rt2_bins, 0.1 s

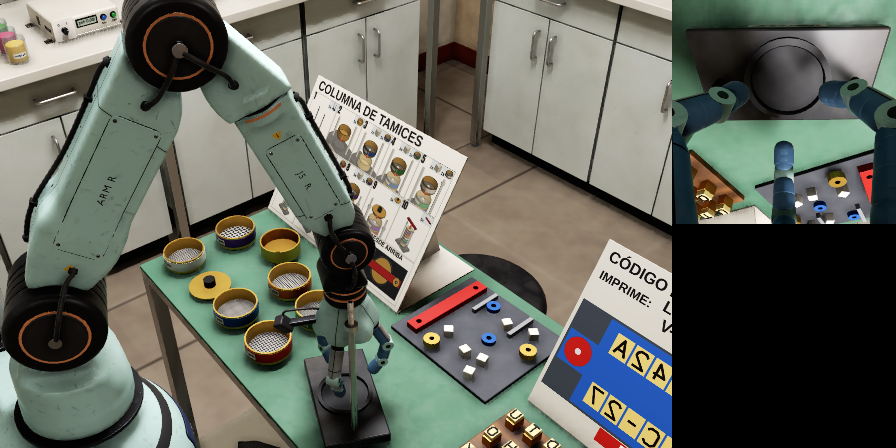R 333 -136 75, 0 0 -100, 83 56 0, 60, tips 0 -38 146, 33 19 147, -33 19 147. Base. Camera -131 -763 922, 47 65 -59, 79 -61 -4

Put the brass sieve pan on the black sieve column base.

0 126 129 138 128 128 128 132 128 123 127 132 130 128 124 130 128 128 128 128
